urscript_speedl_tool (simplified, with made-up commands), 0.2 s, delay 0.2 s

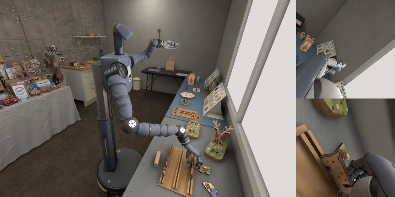R 291 711 565, -12 88 -46, 97 0 -25, 20, tips 15 29 124, 21 64 125, 4 65 125, -12 65 122, -28 67 109. L 268 75 1318, 95 14 -29, -29 0 -96, 96, tips 15 12 123, 21 -106 124, 4 -106 125, -13 -107 122, -28 -104 102. Base. Camera 744, 1 43 90, 100 -3 0

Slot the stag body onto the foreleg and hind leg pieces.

right: speedl(in_tool([0.000, 0.000, 0.000, 0.00, 0.00, 0.00]), a=5)
right: rq_move(255)
right: set_thumb([0.008, 0.048, -0.018])
right: set_index([0.000, -0.022, -0.008])
right: set_middle([0.003, -0.022, -0.012])
right: set_ring([0.000, 0.000, 0.000])
right: set_little([0.000, 0.000, 0.000])
left: speedl(in_tool([0.000, 0.000, 0.000, 0.00, 0.00, 0.00]), a=5)
left: rq_move(0)
left: set_thumb([0.000, 0.000, 0.000])
left: set_index([0.000, 0.000, 0.000])
left: set_middle([0.000, 0.000, 0.000])
left: set_ring([0.000, 0.000, 0.000])
left: set_little([0.000, 0.000, 0.000])
set_base([0.000, 0.000, 0.00])
